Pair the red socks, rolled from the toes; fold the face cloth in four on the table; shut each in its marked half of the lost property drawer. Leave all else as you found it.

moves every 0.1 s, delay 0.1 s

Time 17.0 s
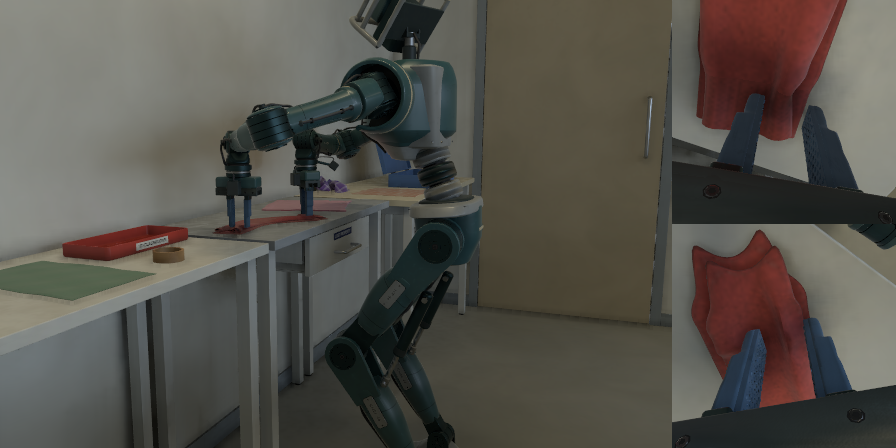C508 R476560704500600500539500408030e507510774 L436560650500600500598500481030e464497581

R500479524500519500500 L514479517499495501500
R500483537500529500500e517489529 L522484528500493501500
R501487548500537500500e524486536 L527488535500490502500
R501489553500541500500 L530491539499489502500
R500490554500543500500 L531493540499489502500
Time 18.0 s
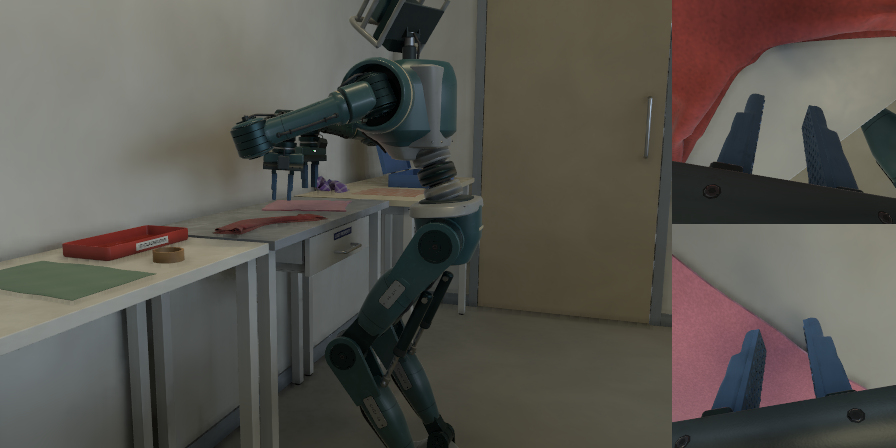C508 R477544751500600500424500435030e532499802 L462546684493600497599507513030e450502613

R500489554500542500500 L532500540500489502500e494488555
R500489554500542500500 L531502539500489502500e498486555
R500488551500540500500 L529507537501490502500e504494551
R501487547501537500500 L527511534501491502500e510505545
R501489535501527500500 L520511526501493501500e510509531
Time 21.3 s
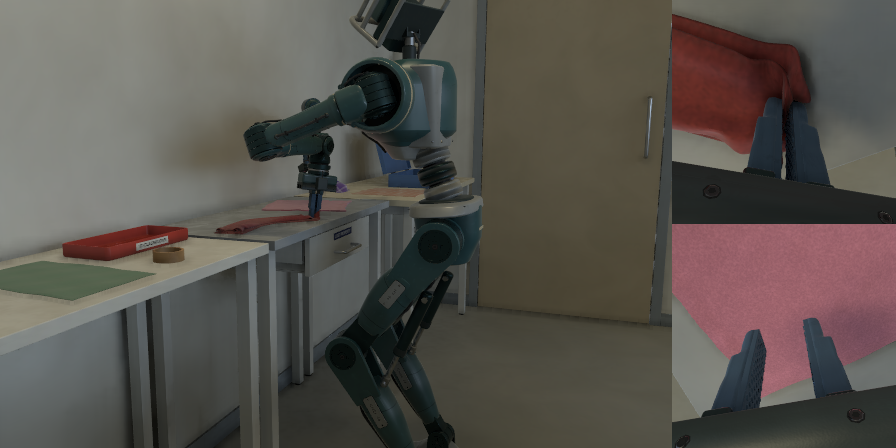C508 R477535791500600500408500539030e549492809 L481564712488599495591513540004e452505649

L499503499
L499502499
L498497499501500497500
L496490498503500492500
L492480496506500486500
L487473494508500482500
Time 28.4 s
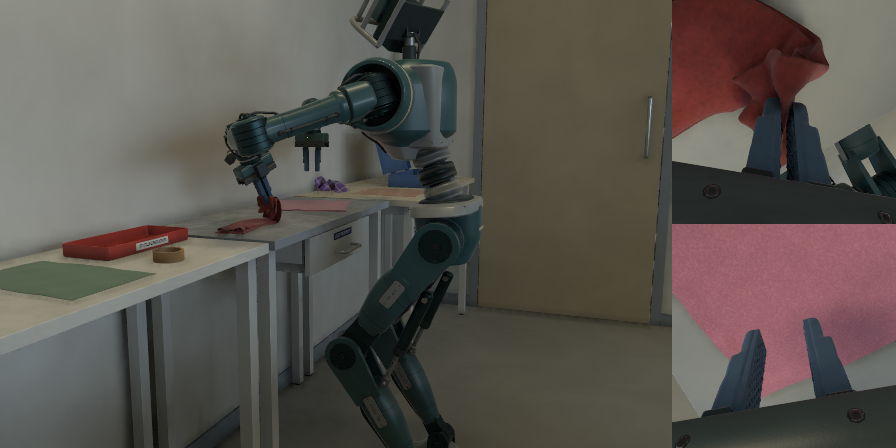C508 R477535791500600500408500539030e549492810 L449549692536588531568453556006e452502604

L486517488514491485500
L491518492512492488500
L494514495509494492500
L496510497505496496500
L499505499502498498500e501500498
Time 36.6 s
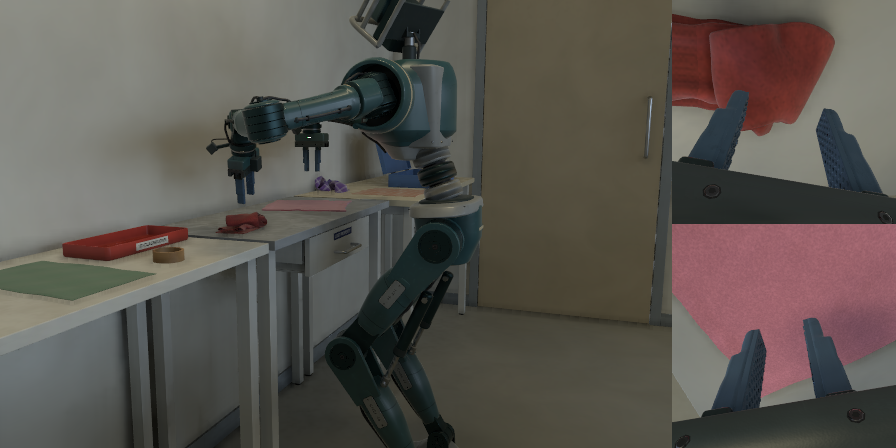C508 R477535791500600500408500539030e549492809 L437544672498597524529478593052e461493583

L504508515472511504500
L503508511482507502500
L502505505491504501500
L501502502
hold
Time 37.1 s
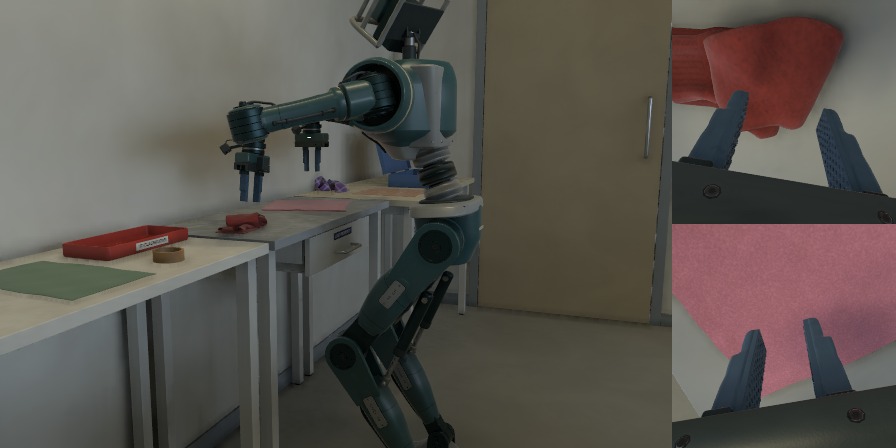C508 R477535791500600500408500539030e549492809 L439547678494599487543514589052e448494610

hold
L500510501500502499500
L499520502500504500500
L498529502500505500500
L498532503501506500500
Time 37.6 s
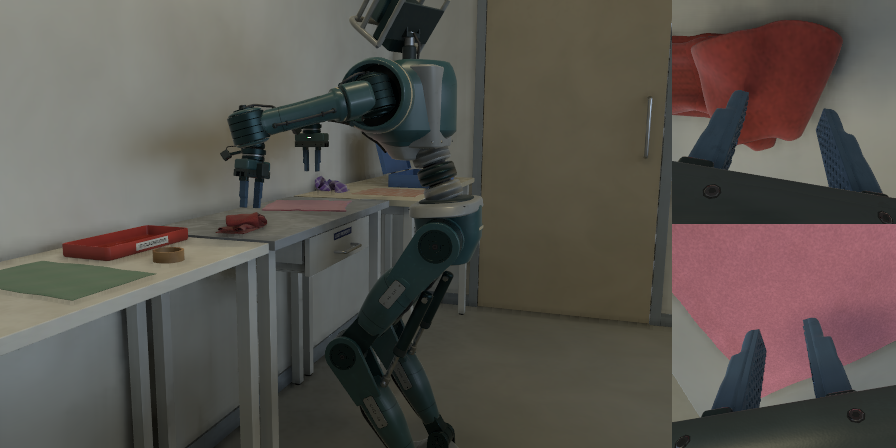C508 R477535791500600500408500539030e549492809 L438553679493599487547514587052e449496611

L499525502
L500515501
L500507500
hold
hold
L500503499500500499490
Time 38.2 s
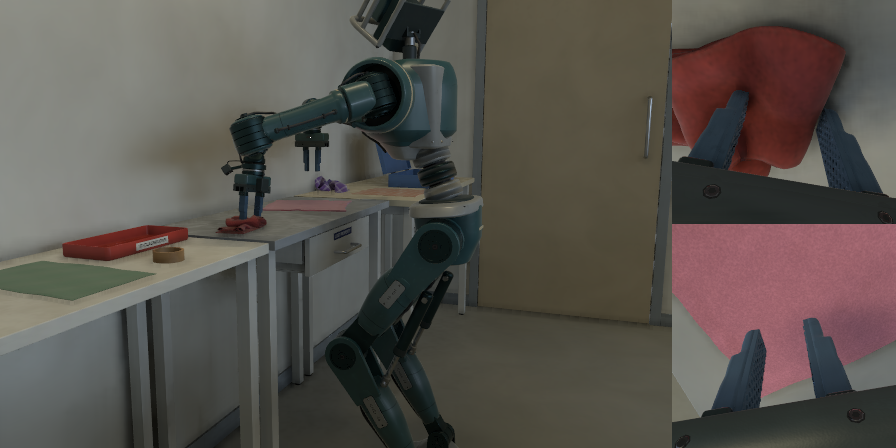C508 R477535791500600500408500539030e549492809 L438562679492599488550514585052e450501612

L499503499500500499490
L499503499500500500490
L501503500501501500490
L501503501501501499490
L501504501501500499490
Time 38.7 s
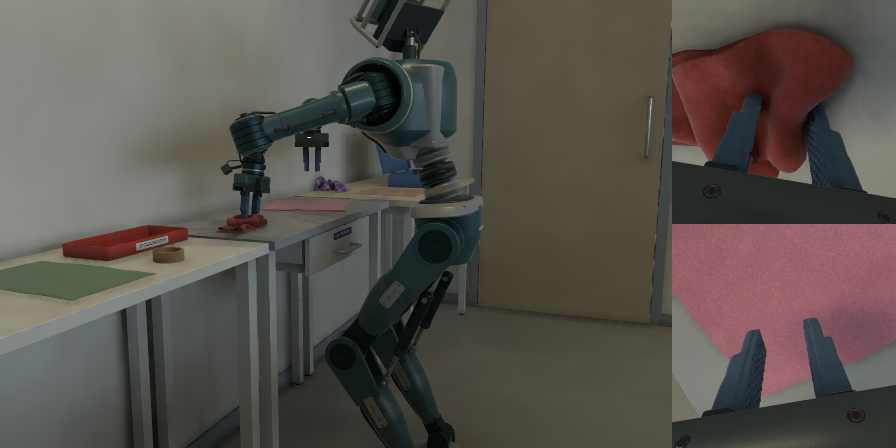C508 R477535791500600500408500539030e549492809 L437562679492599487551515585033e450501612

L501504500501500499490
L502504500501500499490
L502504500500500499490
L502503500501500499492
L501498497504498497500
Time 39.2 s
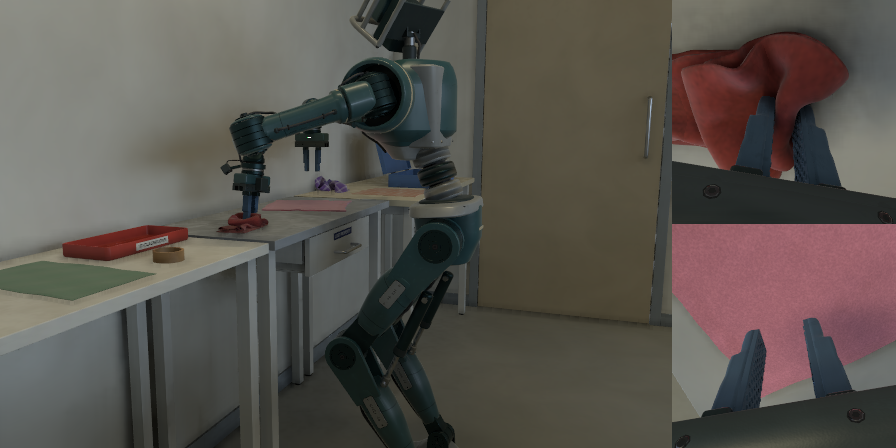C508 R477535791500600500408500539030e549492809 L437561679492599488551515585011e450501612

L500491493509495495497e504493479
L497482487515492492500
L495473481520489490500
L494473474522488490500
L492478468523487491500
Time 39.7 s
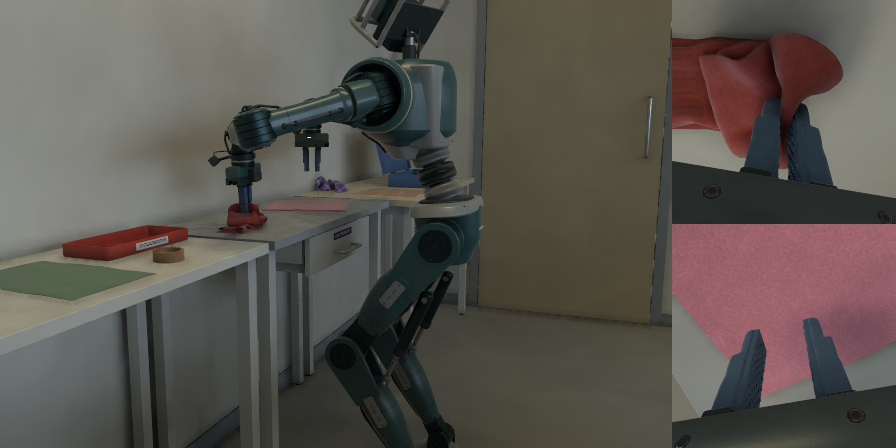C508 R477535791500600500408500539030e549492809 L436552673505599513538486591008e454497597

L492488464524487492500
L492496463524488493500
L492505466524488494500
L492512471523488495500
L494516478521489497500
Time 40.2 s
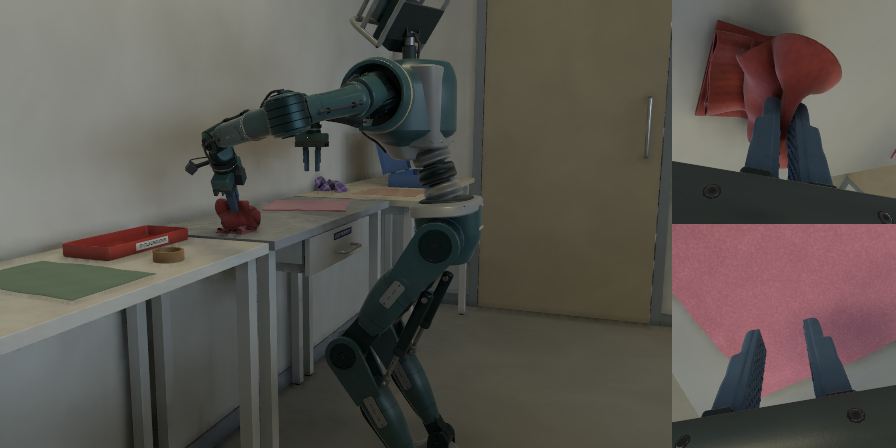C508 R477535791500600500408500539030e549492810 L432550654509582557513443581007e474490569

L496517485518491498500
L498514491513493499500
L498509495508495500500
L499504498504498500500
hold
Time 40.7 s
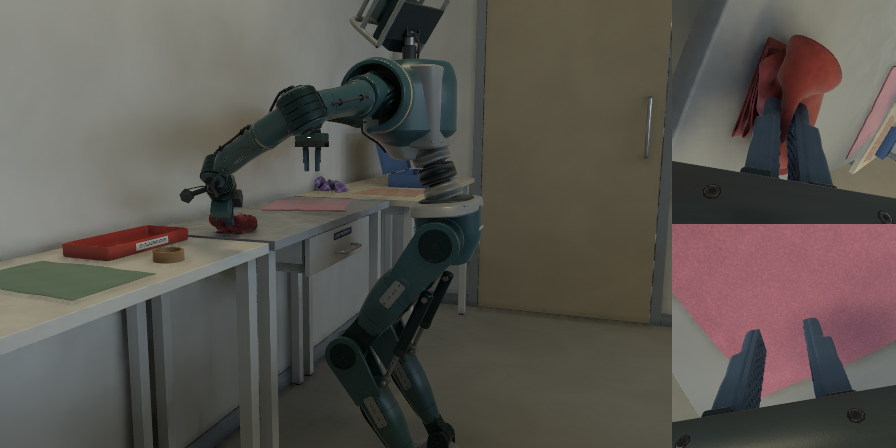C508 R477535791500600500408500539030e549492810 L430556648501565576502424565007e482488564

hold
hold
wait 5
L500497503500500500540
L500493506500500500540
L500491508500500500540
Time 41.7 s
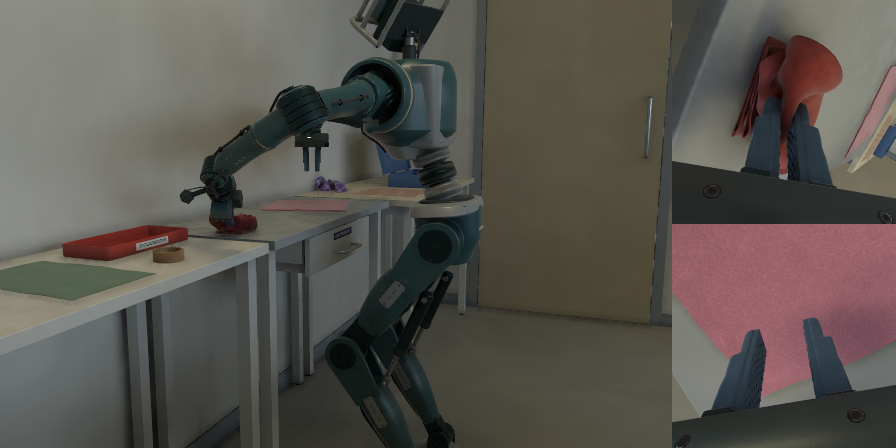C508 R477535791500600500408500539030e549492809 L430556648501564576501424564010e482488564

L500491507500500500533
L500491500
L500490493
L500485489499503502500
L500481490497507506500
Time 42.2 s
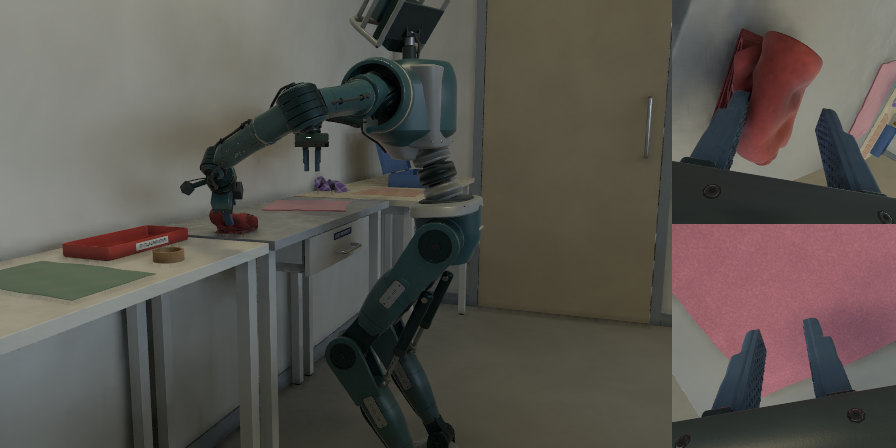C508 R477535791500600500408500539030e549492809 L430551649501565576501424565052e483486563

L500480498493515512500
L500482509489522517500
L500483517486528522500
L500484521484531525500
L499485523483532524500e473511521
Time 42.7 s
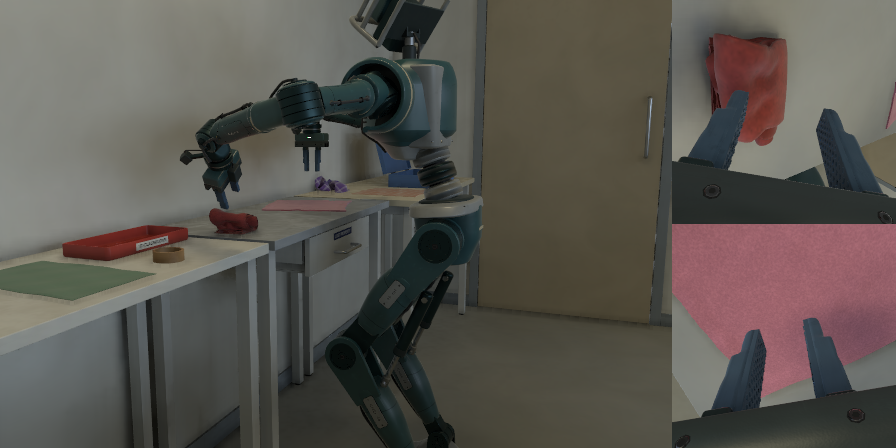C508 R477535791500600500408500539030e549492809 L430541650506577564542440568052e480486564

L498487524484533523500e469510527
L499492526484536520500e466509533
L500496527484538516500
L499498527484538513500
L500499527483538511500
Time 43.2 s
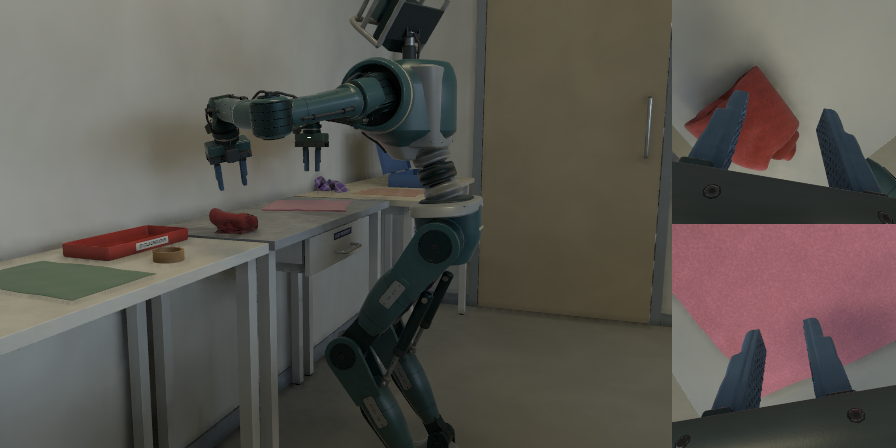C508 R477535791500600500408500539030e549492809 L430535664504594533594485531052e463491580

L499497526484537510500
L499495525485534508500
L500494519488526505500
L500495512492517502500
L500498505496509501500
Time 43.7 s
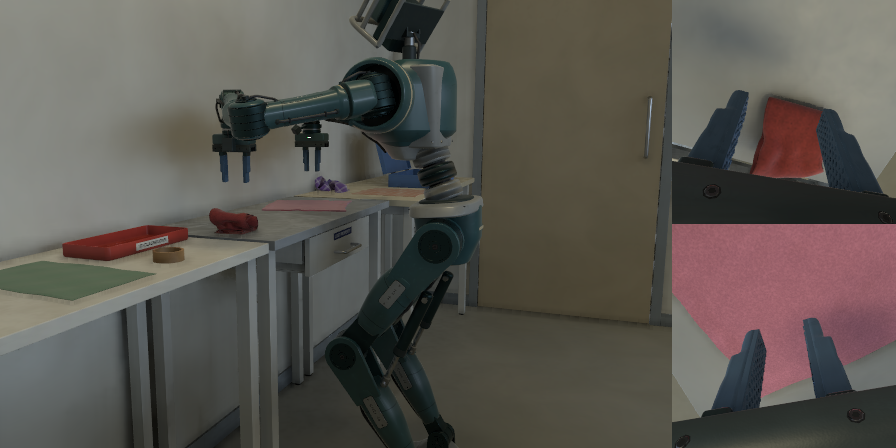C508 R477535791500600500408500539030e549492810 L429533677500600503595501469052e449491604

hold
hold
L500500500
B499498500
B499494500
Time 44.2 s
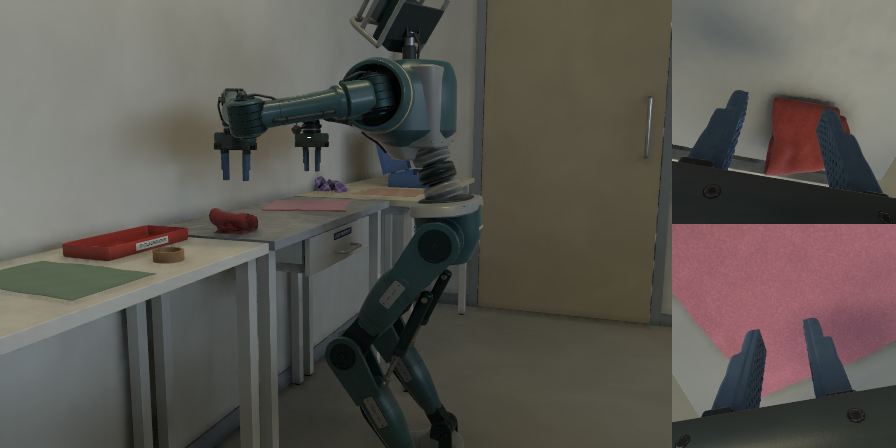C508 R477535791500600500408500539030e549492809 L429532678500600500592500461052e448490607

B499488500
B499483500
B498479500
B498476500
B498472500
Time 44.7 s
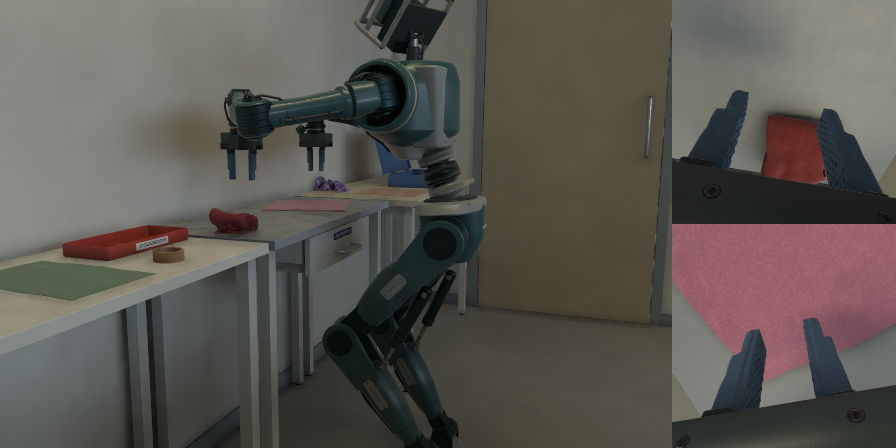C508 R481535799500600500408500539030e553492816 L433532686500600500592500461052e452490614

B498469500
B497467500
B497465500
B497464500
B497463500
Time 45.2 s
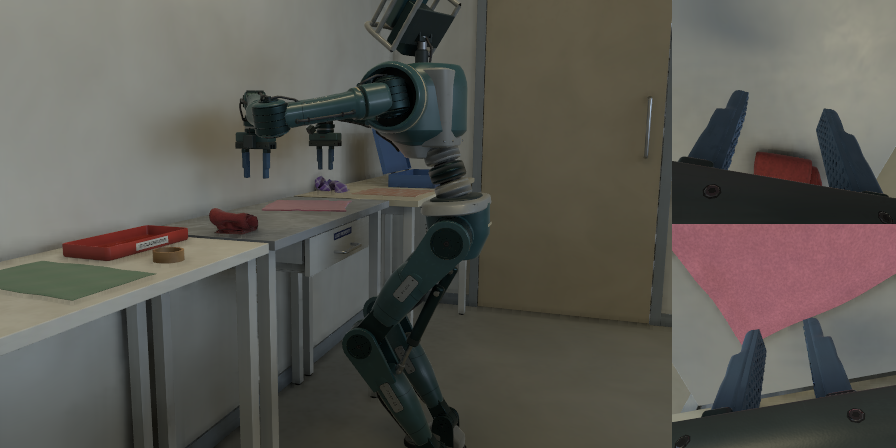C508 R489534815500600500408500539030e561492831 L442532702500600500592500461052e460490629

B497463500
B498464500
B498466500
B497468500
B497471500
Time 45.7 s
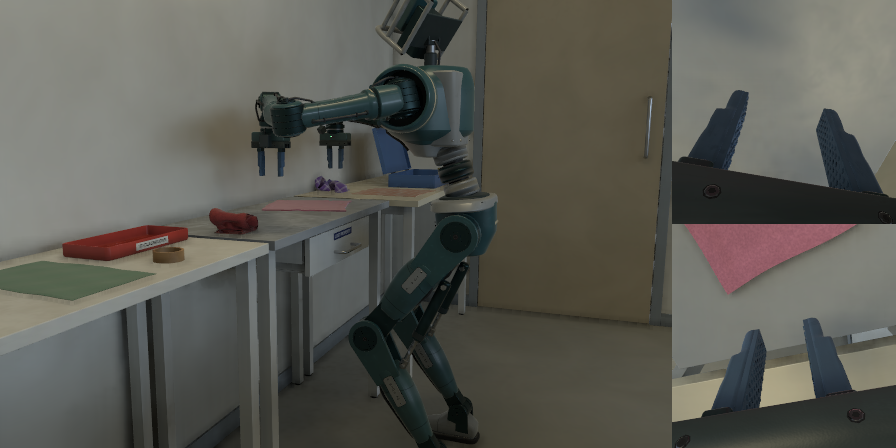C508 R498535833500600500408500539030e570492849 L450532720500600500592500461052e469490647

B498474500
B499478500
B499481500
B499486500
B499490500
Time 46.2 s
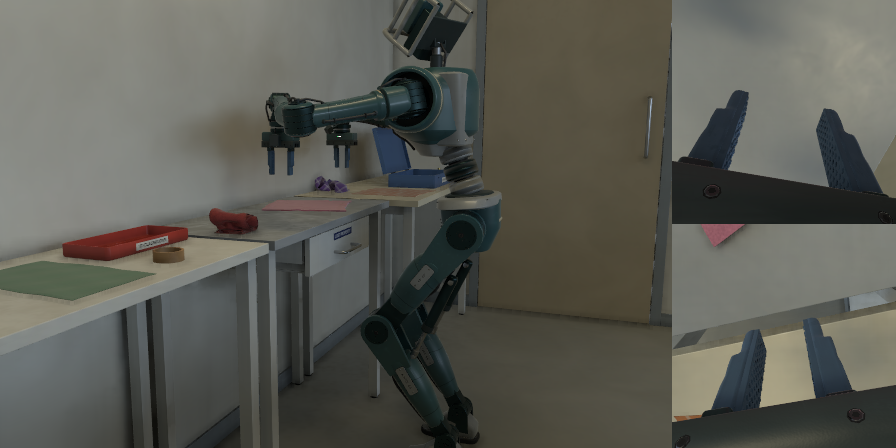C508 R503535843500600500408500539030e576492861 L456532730500600500592500461052e475490659

hold
hold
hold
hold
hold
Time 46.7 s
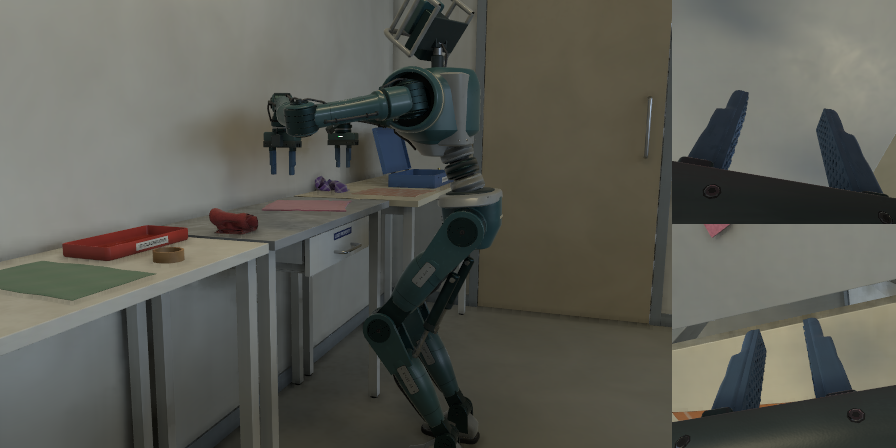C508 R504535845500600500408500539030e577492864 L457532732500600500592500461052e476490661

R500503495500499500504 L507503505500499500481
R499506489500497500500 L515506510500497500500
R498510482500494500500 L525511518500494500500
R497513476500492500500 L533515524500492500500
R497515471500491500500 L539517528500491500500
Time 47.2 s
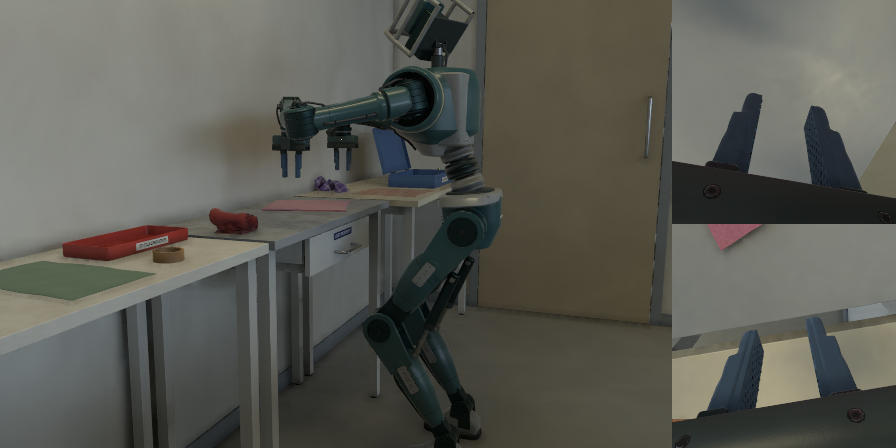C508 R504538840500600500405500533034e576494863 L465536738499600500595500467033e476493664

R497515469500491500500 L542517530500491499500
R496514469500491500500 L544516531501491499500
R497514470500491500500 L543517530501491500500
R497517472500492500500 L538520527500492500500
R497520476500493500500 L533522523500493499500
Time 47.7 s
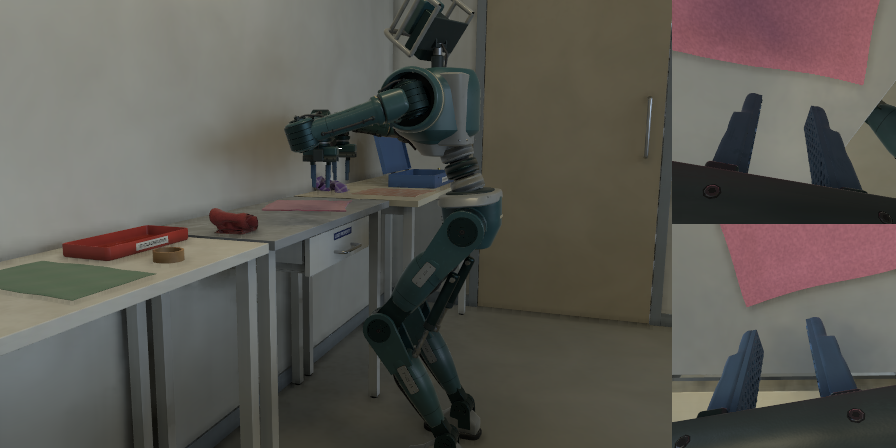C508 R502546823500600500401500516034e569499860 L488546755499600500599501484033e476501680

R498519483500495500500 L523520516501495499500
R499515490500497500500 L514515510501497500500
R500508496 L506508505
hold
L500500500
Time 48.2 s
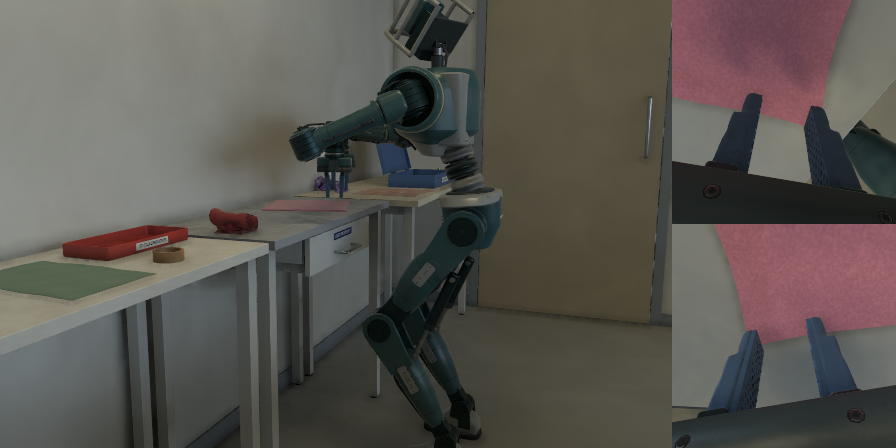C508 R502554816500600500400500509034e565503857 L497554761500600500600500491033e478508689

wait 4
R499500501 L499500500
hold
hold
hold
R499507499 L500507499
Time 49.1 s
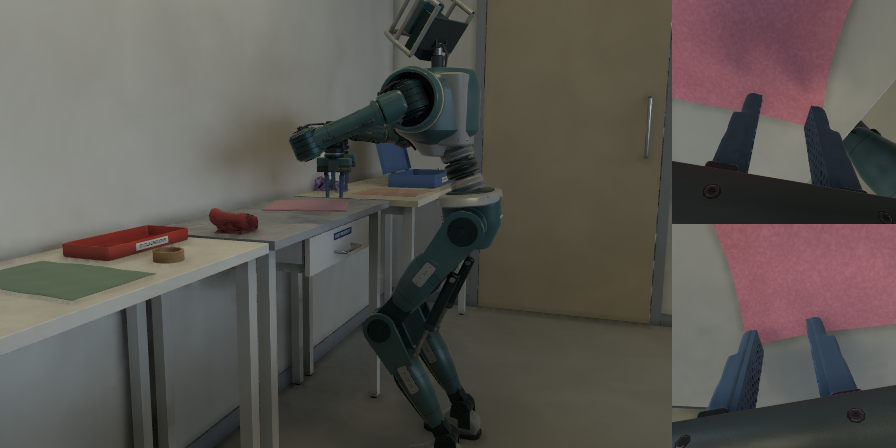C508 R501553816500600500400500510034e565503857 L497553761500600500600500490033e478508689

R499516498 L500515499e501502498
R499523497500501500500 L499521499500501500500
R499524497 L499522498
R499518499 L500518498
R499511500 L500511500
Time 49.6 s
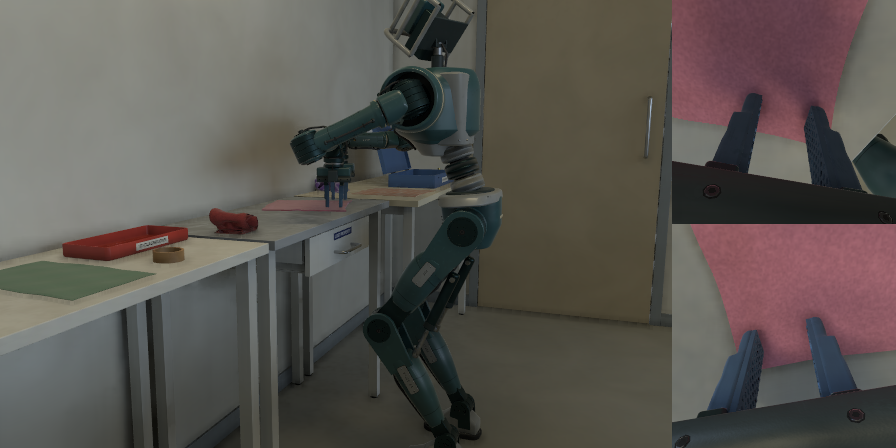C508 R501563815500600500401500510034e565507855 L497563760500600500599500489033e479510688

R500505500 L500505500
L500504500
hold
hold
R505503499 L505503500
R511502498 L511502499
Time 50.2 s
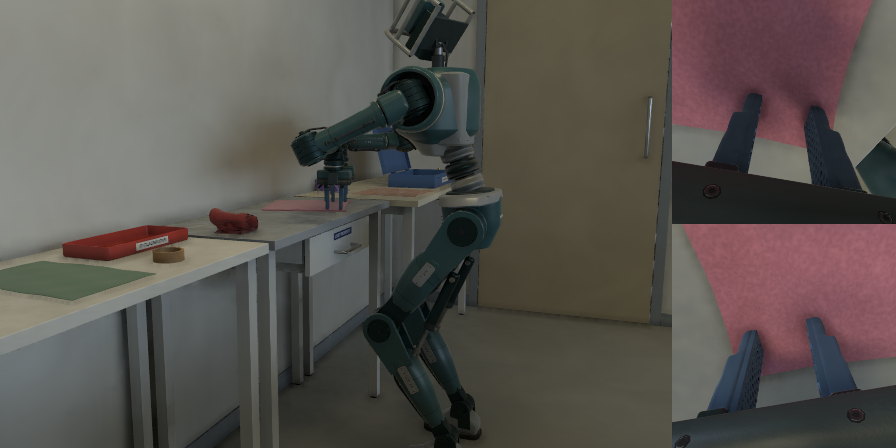C508 R501564815500600501401500510034e565507855 L497564760500600500599500489033e480511687

R518501498 L518501498
R521500498 L521499497
R515494499 L515494498
R507487499 L506487499
R496476500 L496476501
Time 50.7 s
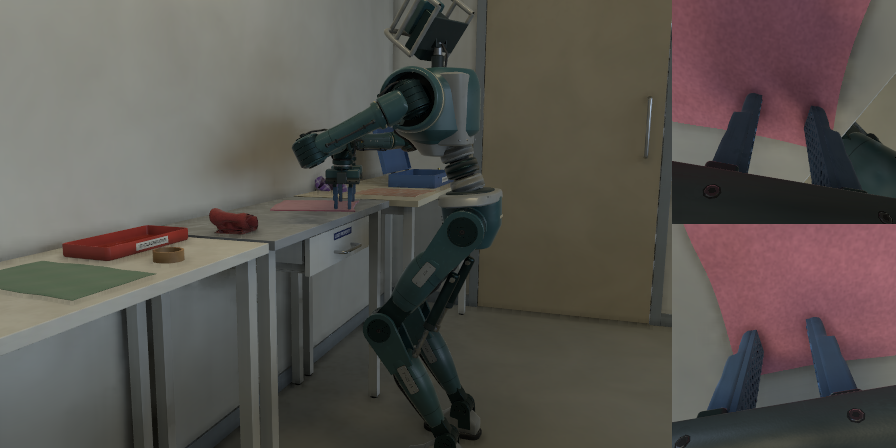C508 R508563814500600500401500510034e571507857 L504563760500600500599500490033e480512689

R486469502 L486469502
R471476505 L470477502
R459489507499500499500 L457490502499500499500
R451497508 L449498503
R448501508500501499500 L446501503500500499500
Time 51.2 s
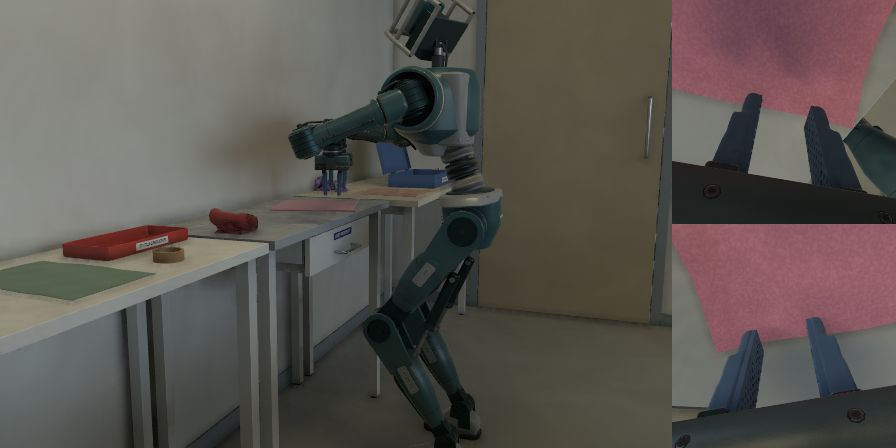C508 R497552816501600500401501511034e562503855 L492551760500600500599500489033e477505688

R447502508 L446503503
R447502508500500500500 L446503503500500500500
R448503509500500500500 L448503503500500500500
R451503509500500500500 L451503503500500499500
R458502507 L458502503
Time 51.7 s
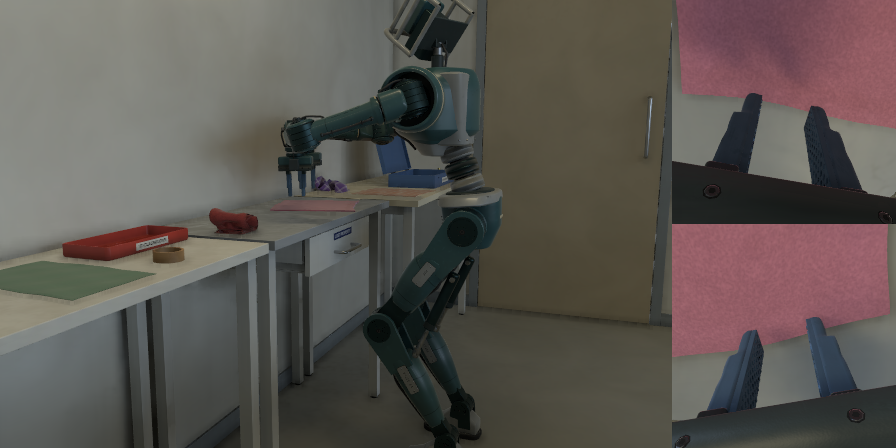C508 R468553821503600499401503511034e540499841 L463553762503600499599497490033e476501689

R468502505 L468502503
R482501504 L481501502
R493501502501500500500
hold
hold
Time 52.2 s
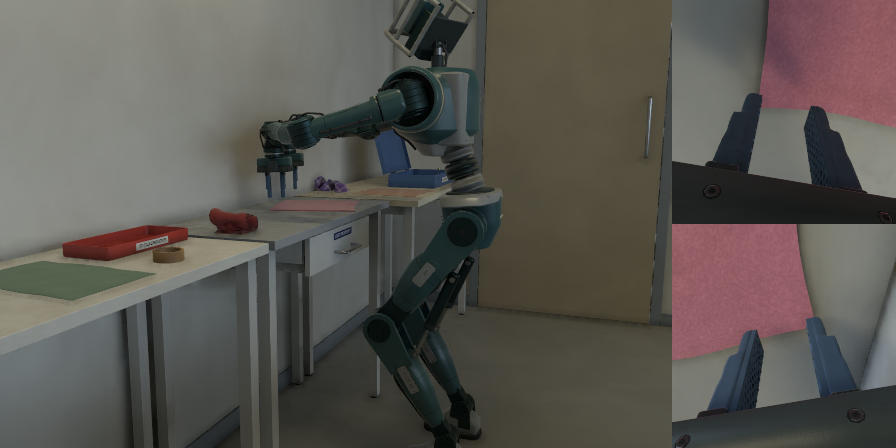C508 R455553823504600499401504511034e528495827 L449553763504600500599496489033e476499694

hold
hold
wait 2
R500501500
hold
hold
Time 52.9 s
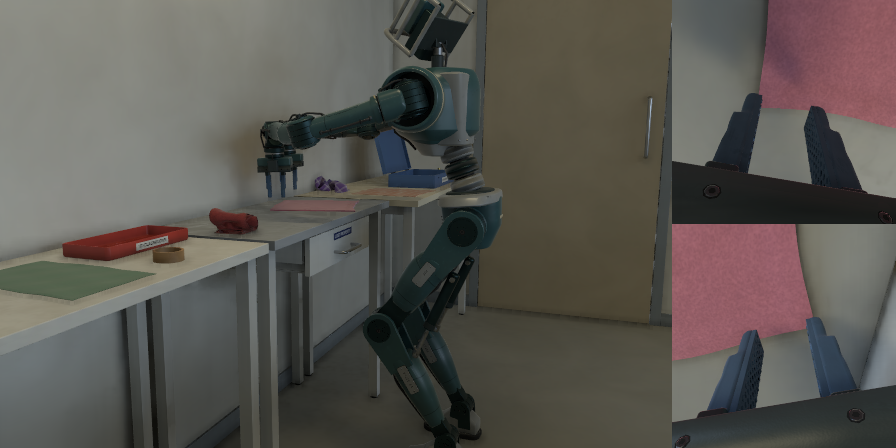C508 R455554823504600500401504511034e528495827 L449553763503600500599497490033e476499694

hold
R498507500 L498507500
R496516500 L496515500
R494523500 L496522500
R494524500 L496524500e502505503
R496519500 L498519500e501503503
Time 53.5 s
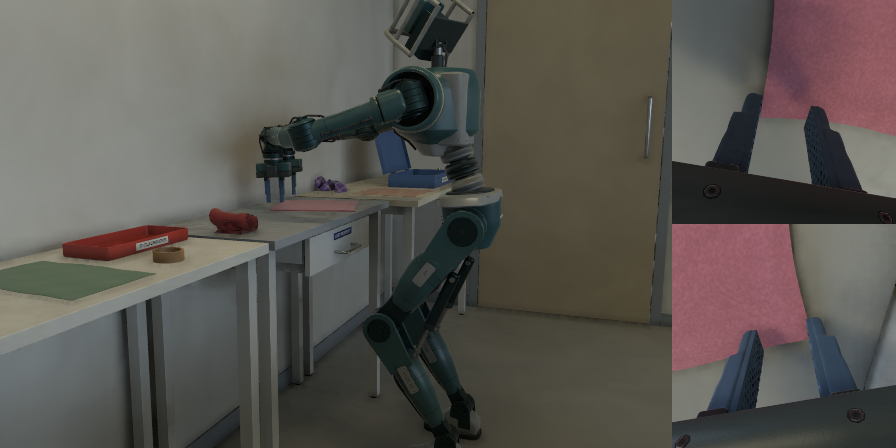C508 R453560823504600500401504511034e526496823 L447559763504600500599496490033e477501695

R499512500 L499510500e502505501
R500505500 L500505500e501503501
hold
hold
R503504500500500500490 L503503500500500500466
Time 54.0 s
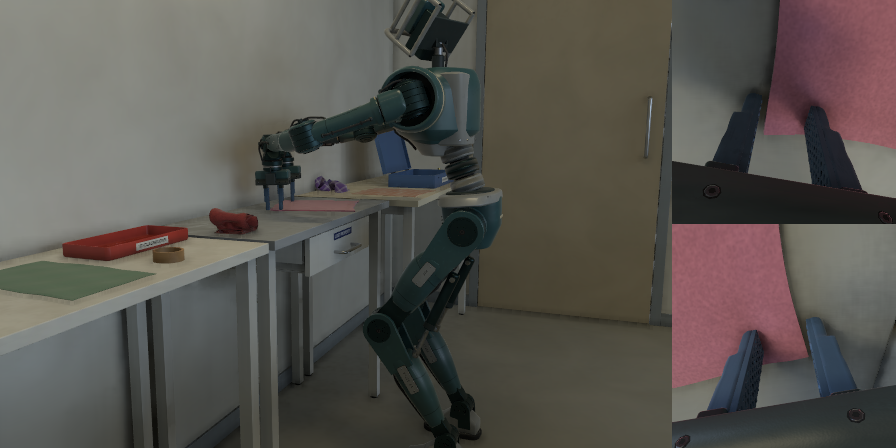C508 R452565823504600500401504511034e524497818 L447564763503600500599497490033e477502696

R506503500500500500490 L506503499
R508503500500500500490 L507503499
R508504500500500500490 L506503499
R505504500500500500491 L504503499
R502504500499500500493
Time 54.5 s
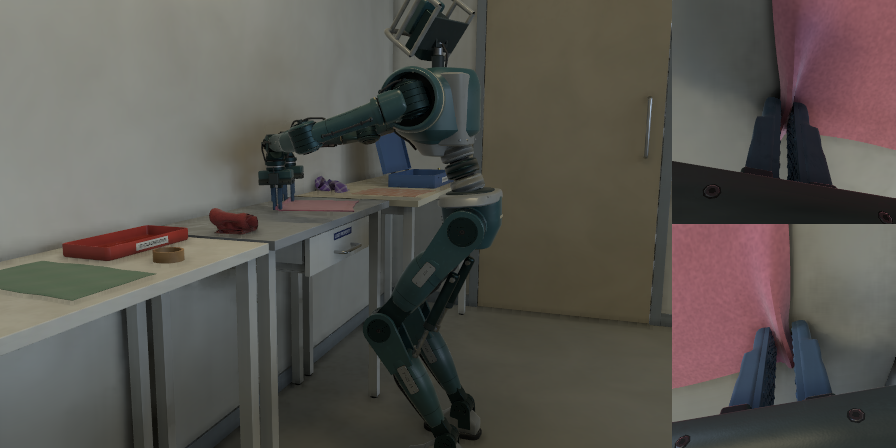C508 R455565823504600500401504511014e528499824 L449564763504600500599496489007e477503694

hold
R501503501
R503497500500500501500 L503497499500499501500
R506489500501500502500 L506489499500499502500
R512476499501500505500 L511476498500500505500
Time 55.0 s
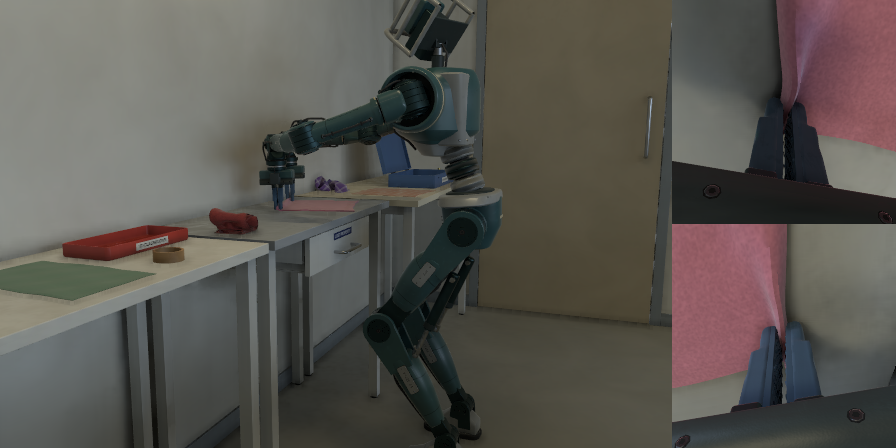C508 R456564822503600499401503511005e529500827 L451563763503600500599497490004e477503693

R517466498501500507500 L517467498501500507500
R525465498501500507500 L523466497501500507500
R531468497501500507500 L529470497500500507500
R537475496500500507500 L536475497500500507500
R541481496500500507500e538503528 L541481496501500507500
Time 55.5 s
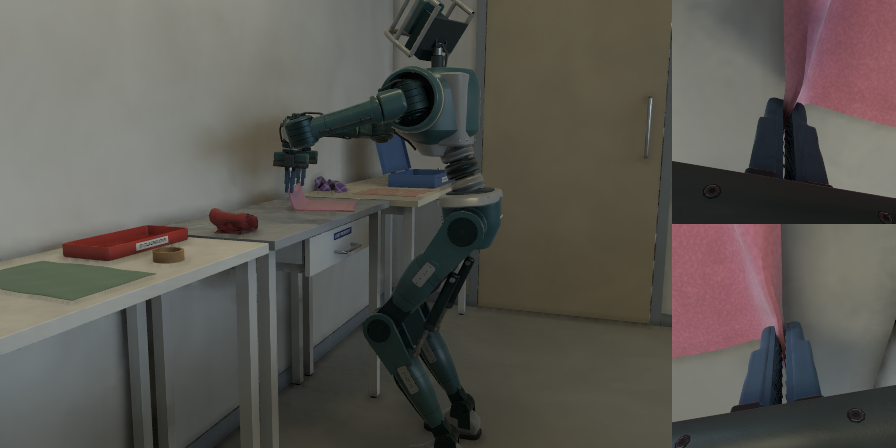C508 R466548821490600502401490511005e544498845 L461548761490600501599510490004e475499687

R544488495501500507500 L543489495501500507500
R545495495501500507500 L545496495500500507500e500500504
R545502495501500507500 L545503496500500507500e501501510
R544508495501500507500 L544508496501500507500e500497513
R541515495500500507500 L541514496501500507500e501498516
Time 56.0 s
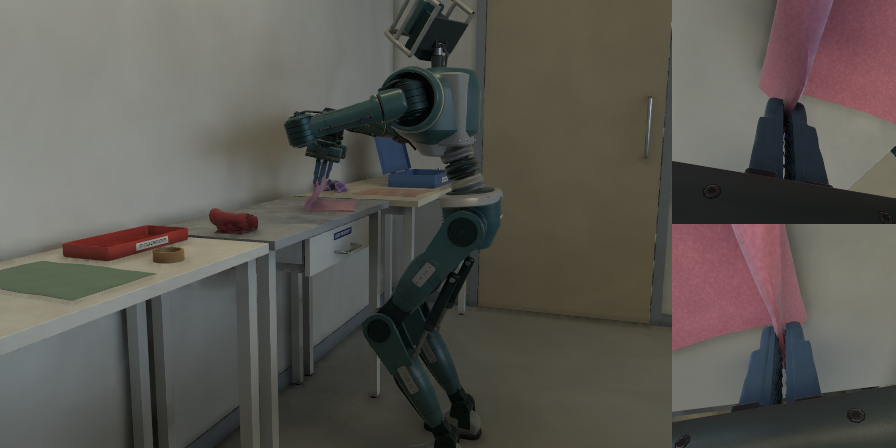C508 R487543819477597503403477510005e566499858 L482542759478597502597522490004e475498687

R536519496500500506500 L536519496500500507500e501497520
R528522497501500506500 L529523497500500506500e503502520
R521524497501500506500 L521523498501500506500e505509516
R515523498500500505500 L515523498501500506500
R511522499500500505500 L512522499501500505500
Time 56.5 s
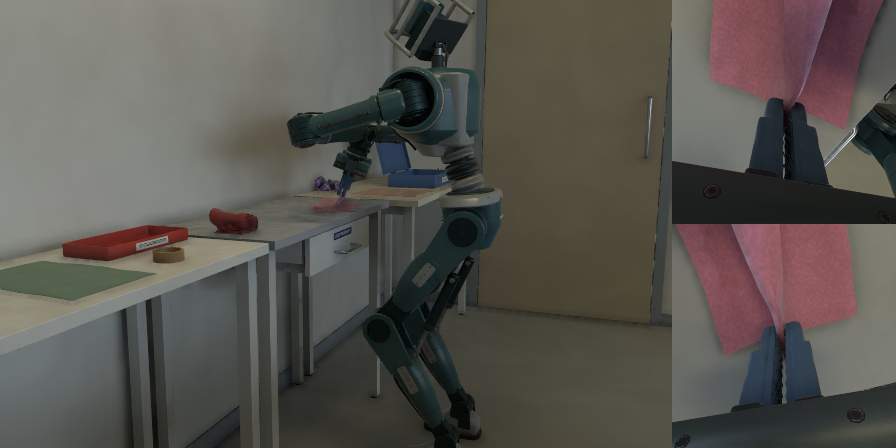C508 R507553817464593504408463510005e586501863 L503553757464593504593536490004e476499696

R508517499500500504500 L508516499500500504500
R505511499 L504511499
R502505499500500501500 L502505500500500501500
hold
L500500500
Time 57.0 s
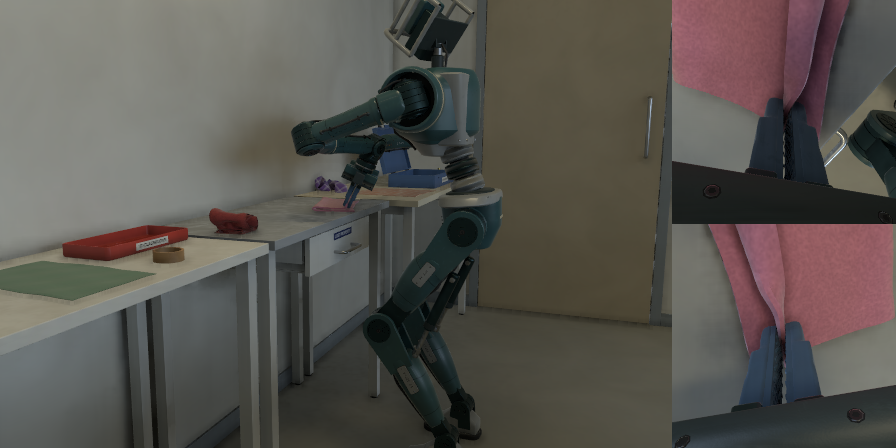C508 R511561816458591504410458510005e592503863 L506561757458591504590542491004e479504700

hold
hold
L500500500500500501500
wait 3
R498499501500500500513 L498499500500500500514
R496497501 L496497500
